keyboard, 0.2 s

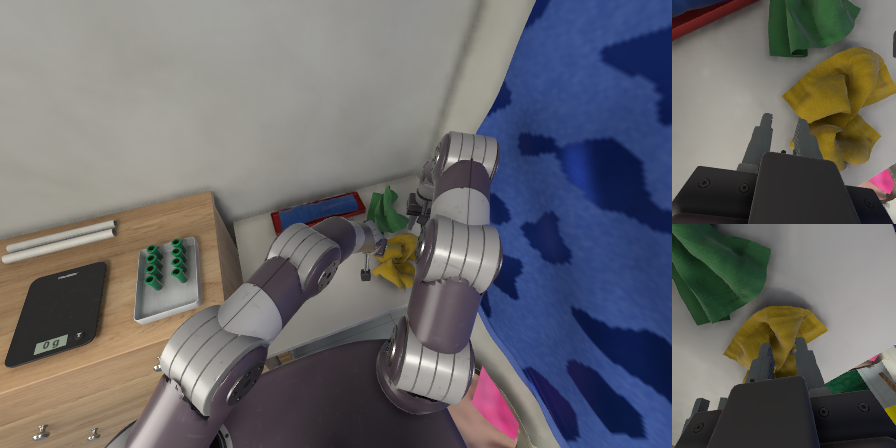R 258 715 549, 0 100 1, 99 0 -17, 28. L 105 739 478, 15 89 43, 95 0 -32, 28. Base. Head -20 52. Camera 829, 0 79 61, 100 0 0

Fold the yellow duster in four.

R> d17 f7 s10 k1 e6 L> d13 f6 w13 i1 e1
